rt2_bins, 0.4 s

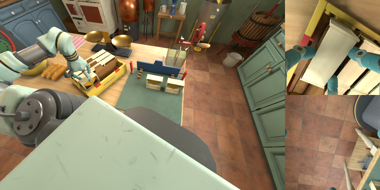R 290 -459 1138, 0 0 -100, 0 100 0, 142, tips 0 -82 147, 71 41 147, -71 41 147. L 233 559 940, 0 7 -100, -80 59 5, 56, tips 0 35 147, 32 -18 147, -31 -17 147. Base. Head 32 59. Camera 80 36 1402, 43 27 -86, 53 -85 0

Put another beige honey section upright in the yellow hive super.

0 128 128 128 128 128 128 0 128 128 128 128 128 128 128 128 128 127 129 121 129 128 128 182 128 128 128 128 128 128 128 128 128 128 128 128 128 128
